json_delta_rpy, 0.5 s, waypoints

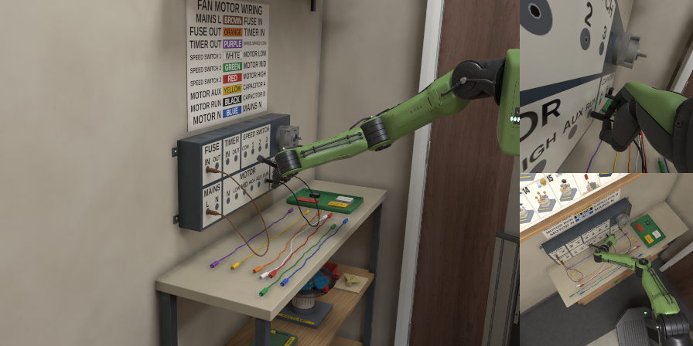R 244 -758 152, -8 -54 -84, -80 -47 37, 0, tips 17 37 105, 19 55 109, 7 43 67, -10 41 59. Base. Camera 1354 577 647, -60 -76 -25, -79 61 2

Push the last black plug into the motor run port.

{"arm": {"position": {"x": 4.6, "y": -8.1, "z": 4.2}, "rotation": {"roll": -0.1, "pitch": -2.2, "yaw": 0.4}, "thumb": {"thumb_x": 2.8, "thumb_y": 19.5, "thumb_z": -12.3}, "index": {"index_x": 5.0, "index_y": -21.0, "index_z": -15.0}, "middle": {"middle_x": 0.0, "middle_y": 1.0, "middle_z": -3.9}, "ring": {"ring_x": 0.0, "ring_y": 1.0, "ring_z": -2.4}}, "base": {"forward": 0.1, "left": 0.0, "turn_left": 0.0}}
